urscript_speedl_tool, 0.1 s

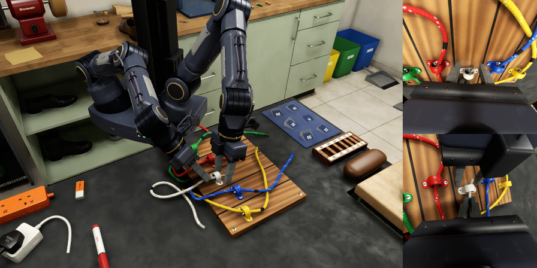R 2 656 604, 63 76 -18, 33 -47 -82, 6. L 54 662 622, -13 97 -20, 49 -11 -86, 44. Camera 1558, -1 64 77, 100 1 0

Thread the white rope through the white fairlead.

speedl(in_tool([0.010, 0.001, -0.002, 0.00, 0.00, 0.00]), a=5) # right
rq_move(255) # right
speedl(in_tool([0.000, 0.000, 0.000, 0.00, 0.00, 0.00]), a=5) # left
rq_move(152) # left
